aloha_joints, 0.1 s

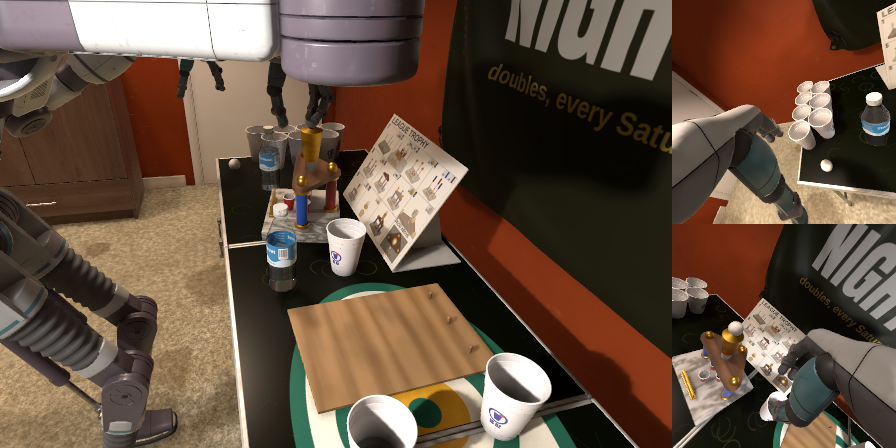R joints 117 40 -93 141 53 -85 89, 509 -2 363, 2 1 -100, 97 25 2, 47, tips 21 24 153, 33 91 155, 9 92 154. L joints -15 31 62 143 48 -90 22, 313 580 284, 2 2 -100, -87 -50 -3, 119, tips 21 14 152, 30 -130 154, 6 -130 154. Torso joints 476. Base. Camera 333 -846 624, 26 81 -52, 96 -28 5
[-0.259, 0.543, 1.079, 2.495, 0.833, -1.571, 0.376, 1.00, 0.021, 0.014, 0.152, 0.030, -0.130, 0.154, 0.006, -0.130, 0.154, 2.047, 0.700, -1.632, 2.468, 0.922, -1.490, 1.560, 0.40, 0.021, 0.024, 0.153, 0.033, 0.091, 0.155, 0.009, 0.092, 0.154, 0.476, 0.000, 0.000, 0.000]

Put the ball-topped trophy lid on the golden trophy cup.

[-0.259, 0.544, 1.078, 2.496, 0.831, -1.571, 0.377, 1.00, 0.021, 0.014, 0.152, 0.030, -0.130, 0.154, 0.006, -0.130, 0.154, 2.049, 0.705, -1.631, 2.470, 0.930, -1.492, 1.555, 0.40, 0.021, 0.024, 0.153, 0.033, 0.091, 0.155, 0.009, 0.092, 0.154, 0.476, 0.000, 0.000, 0.000]
